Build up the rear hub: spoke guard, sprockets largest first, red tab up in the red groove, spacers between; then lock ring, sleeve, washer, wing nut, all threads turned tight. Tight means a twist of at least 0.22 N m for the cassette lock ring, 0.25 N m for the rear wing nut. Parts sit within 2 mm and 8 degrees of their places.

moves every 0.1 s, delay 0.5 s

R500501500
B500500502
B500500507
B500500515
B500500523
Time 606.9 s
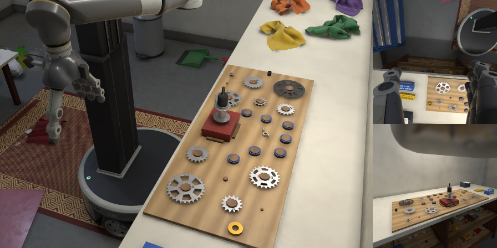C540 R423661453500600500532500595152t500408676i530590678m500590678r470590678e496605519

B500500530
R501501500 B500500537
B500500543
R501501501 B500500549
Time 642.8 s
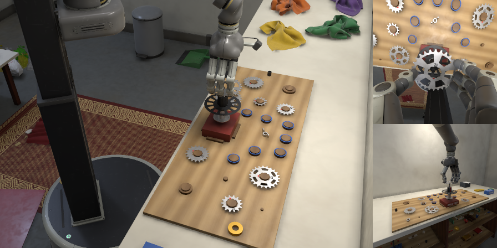C540 R527683519500600500471500404084t500448676i530550678m500555678r470550678e498594612

hold
hold
R499500500
R499500499
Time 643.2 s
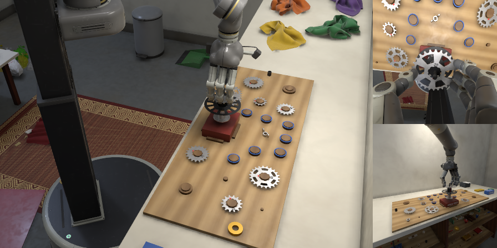C540 R527688520500600500470500404084t500448676i530550678m500555678r470550678e498596611

hold
R500501500
hold
hold
R500502501
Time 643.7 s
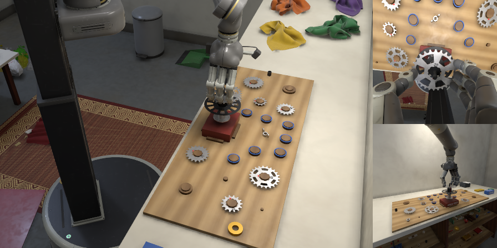C540 R527688520500600500471500404084t500448676i530550678m500555678r470550678e498596611

R499502502
R499503502
R500503501
R500504500
R500505500
R500506500
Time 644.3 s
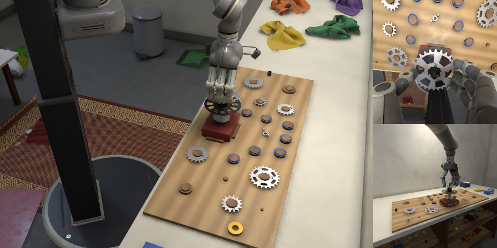C540 R527688519500600500470500404084t500448676i530550678m500555678r470550678e498596612

R500506500
hold
hold
R500503501500498500500
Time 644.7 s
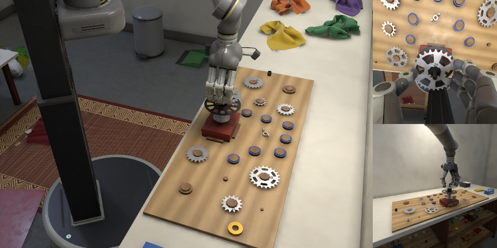C540 R527689520500600500470500404084t500448676i530550678m500555678r470550678e498597612

R500501501500497500500
R500499500500502500500
R500499500500507500500
R500501501500504500500
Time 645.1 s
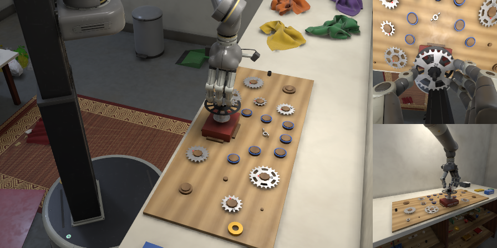C540 R527690520500600500471500404084t500448676i530550678m500555678r470550678e499598611

R500501501500499500500
R500502501
R500504501
hold
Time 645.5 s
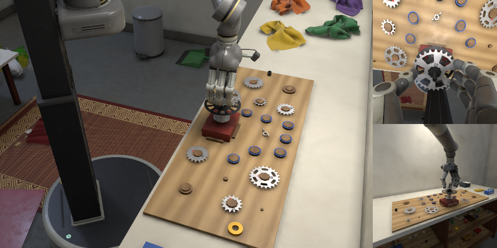C540 R527690520500600500470500405084t500448676i530550678m500556678r470550678e499597611

hold
hold
R500508501
R500515501
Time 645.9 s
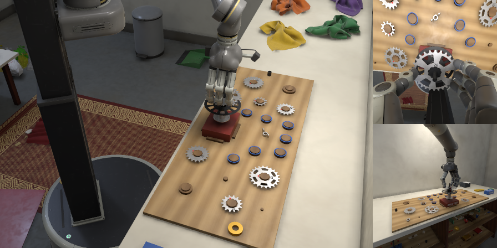C540 R527690520500600500470500405084t500448676i530550678m500556678r470550678e499598611

R500517500e502514500
R499515501
R499511501
R500507501
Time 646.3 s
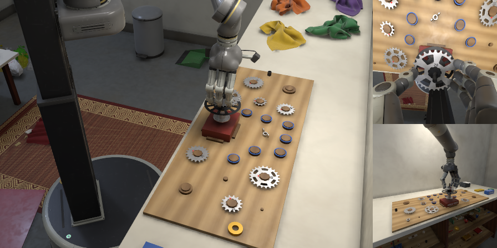C540 R527691520500600500470500405084t500448676i530550678m500556678r470550678e499599611

R500504501
hold
hold
Rt500511499i500499500m500491500r500499500
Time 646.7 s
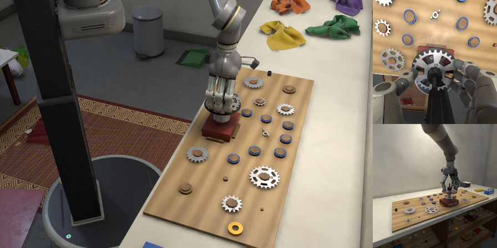C540 R527698520500600500470500405084t500448676i530550678m500556678r470550678e499604611

Rt500497504i500516502m500502503r500516502
Rt500478505i500549495m500513503r500545496
R499503500t500462501i500559489m500529501r500565485
Rt500462497i500556479m500533498r500552482
Rt500475495i500532482r500531484
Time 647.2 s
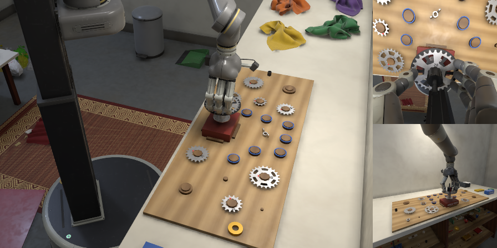C540 R527699520500600500470500405084t500448676i530550678m500556678r470550678e499604611

Ri500518487r500516488
Rt500496499
Rt500497499
R501499500t500507499m500492499
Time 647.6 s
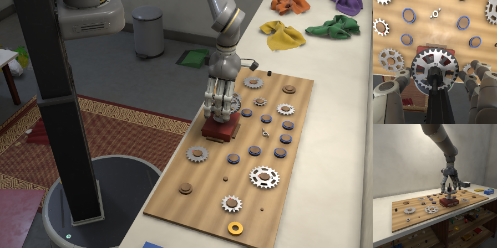C540 R527699520500600500470500405138t500419680i530607670m500581681r470608669e499604611

R500495500t500511499m500489499
R500491500m500489499
R500489500t500509499m500489500
R501488498t500508499m500488500
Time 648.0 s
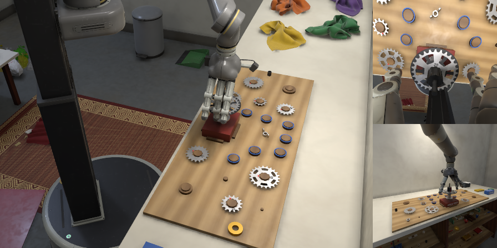C540 R527699520500600500470500405152t500408677i530625657m500590678r470624658e499604611

R501489496t500508500m500487500
R501490493t500507500m500488500
R502491491t500507500m500488500
R503493488t500507500m500488500
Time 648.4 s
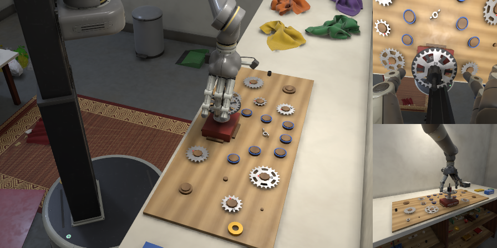C540 R527695519500600500470500405134t500420676i530625657m500577678r470624657e499601611

R503495486t500508500m500488500e507498488
R503496484t500509500m500488499e508500486
R503497482t500509500m500488494
R504498480t500509500m500488489
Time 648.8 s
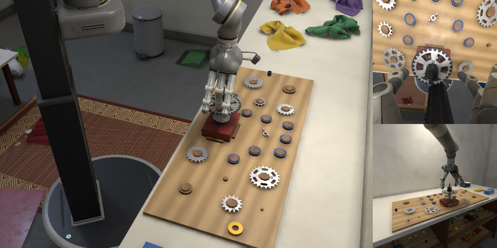C540 R527690517500600500470500405110t500428676i530625657m500562678r470624657e500597608

R504500479t500510500m500486484
R504501479t500510500m500489488
R503502479t500510500m500496493
R503504480t500511493m500498497e508506481
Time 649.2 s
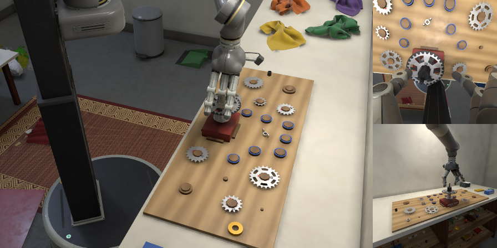C540 R529688509500600500470500405087t500437676i530625657m500547676r470624657e504596602

R504505480t500512488m500498499
R504507481t500512484
R503509483t500512486
R502512485t500505498i500499501m500497499r500499501
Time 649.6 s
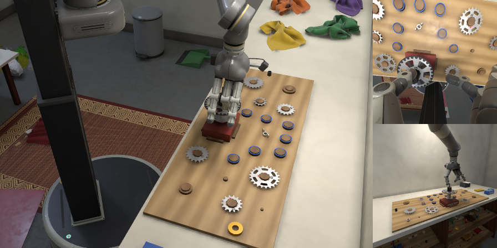C540 R530688500500600500470500405062t500447676i530625657m500532661r470624657e508596593

R503514486t500496503i500500499m500500501r500501500
R503515487t500498499m500501500
R502517487t500501496i500501499m500501500
R502519489t500504496
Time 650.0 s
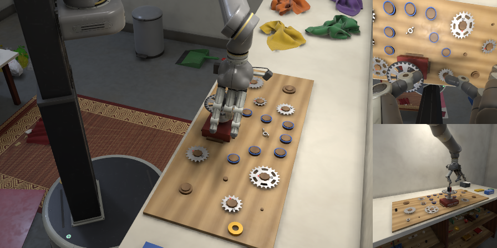C540 R532690491500600500470500405045t500463662i530625657m500531660r470624657e511599585

R501520491t500499500m500499500e502515490
R501521493t500501501i500502498m500496499r500500499e501516493
R501521495t500501499i500502498m500501500r500502498e500516495
R501521495t500500499m500499499r500502498
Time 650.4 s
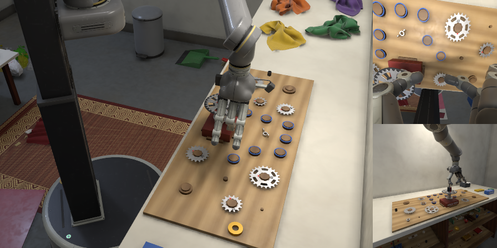C540 R533697485500600500470500405044t500463660i530621660m500531660r470624658e513603578

R501523496t500502498i500500499m500497499r500501499
R501522497t500502499i500503497m500500501r500503497
R500521499t500502500i500505496m500502501r500505496
R500519499i500505496r500505496
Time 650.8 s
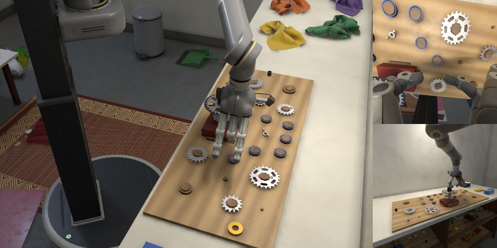C540 R534706481500600500470500405041t500464659i530622660m500529660r470621660e514610574

R500517499i500505496e498513499
R500516500
R501514501
R500512501
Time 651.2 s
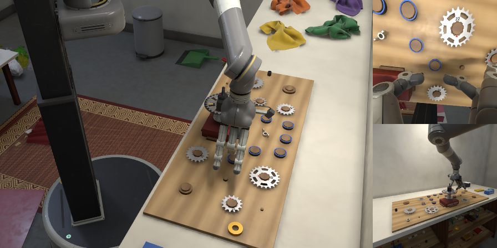C540 R534715479500600500470500405039t500466657i530620661m500529660r470621661e514616571

R500509500r500502498
R500506500
hold
R500501501500499500500
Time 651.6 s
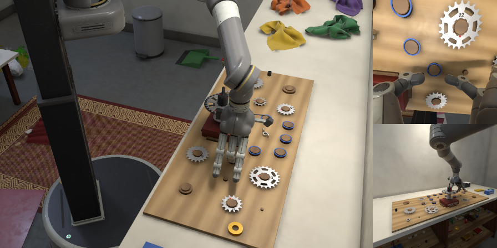C540 R534722479500600500470500405041t500467658i530625657m500531660r470623658e513621570

hold
hold
R500507501
R499512501
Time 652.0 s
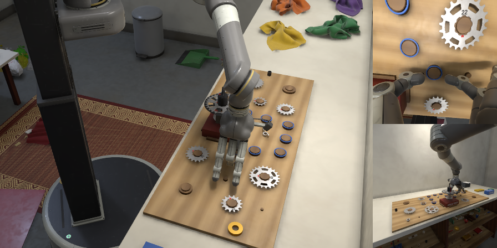C540 R534724479500600500470500405041t500467658i530625657m500531660r470623659e513622570

R499511500
R500508500
hold
hold
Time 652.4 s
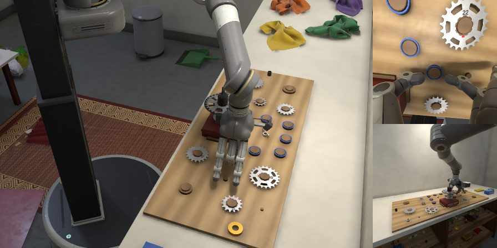C540 R534725479500600500471500404041t500467658i530625657m500531660r470623659e513623569

hold
Rt500506500m500495500r500502498
hold
Rm500495500
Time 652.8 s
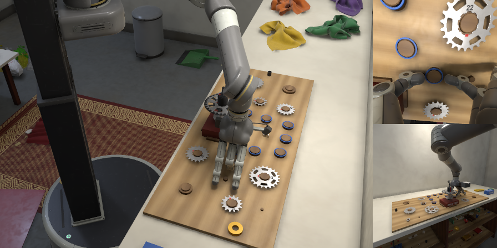C540 R534729479500600500471500404041t500467658i530625657m500531660r470623659e512625569

Rt500499500m500499500
Rt500500499i500498502m500496498r500502498
Rt500501499i500494505m500495498r500499501
Ri500493506r500497502
Rt500503499i500494505m500496499r500496503
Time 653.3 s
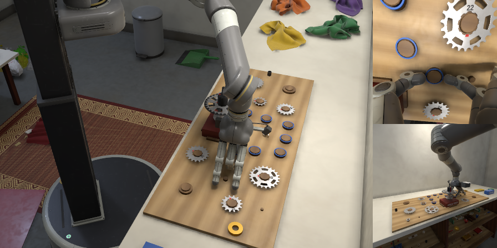C540 R534729479500600500471500404034t500471658i530625657m500528660r470622659e512624569

R500500501i500493505m500496499
R500499501i500494505r500494504
R500496501t500504499i500494504r500493505
R500493500i500495503r500493505
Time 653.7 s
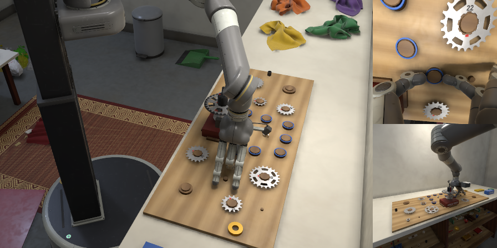C540 R534729479500600500471500404033t500470658i530620661m500526659r470620661e512624569

R500487501i500499500m500495499r500495503e501494504
R500478502i500497501r500497502e501489508
R500469505
R499461509
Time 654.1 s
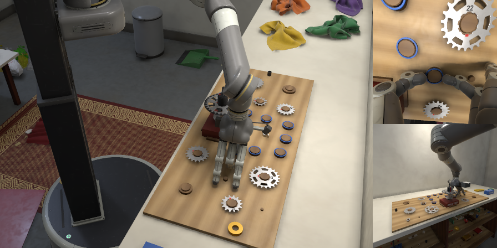C540 R534727479500600500471500404032t500470658i530614666m500526660r470614665e512624569

R497458516500500500500
R496457522e497471525
R495460527
R495464532
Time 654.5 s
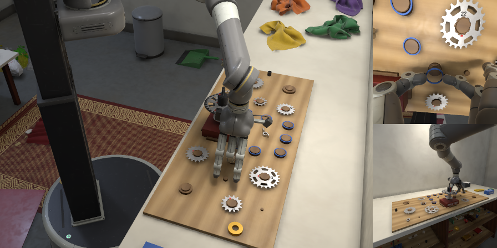C540 R534718480500600500471500404032t500471658i530609668m500526661r470609669e513618572

R494468535
R494470538
R494474539e483480535
R493479538e481486536
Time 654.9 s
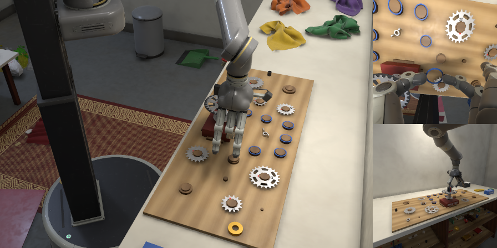C540 R532699489501600499471500404032t500471658i530608668m500526661r470609669e512605583

R494487534
R496497528
R497510521
R498521514
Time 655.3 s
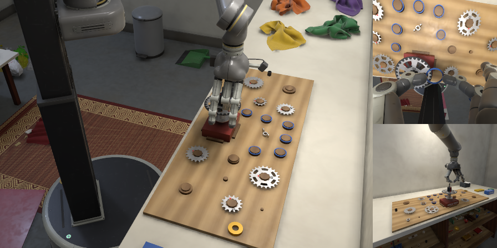C540 R529685505501600499471500404032t500471658i530608668m500526661r470609669e505594599

R499526508
R500524503
R500517500e501514500
R499508500
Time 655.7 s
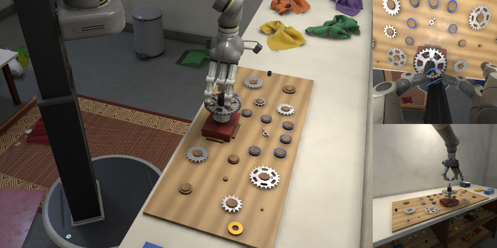C540 R527683517501600499471500404032t500471658i530608668m500526661r470609669e499592610

hold
hold
hold
R501502501499501501500
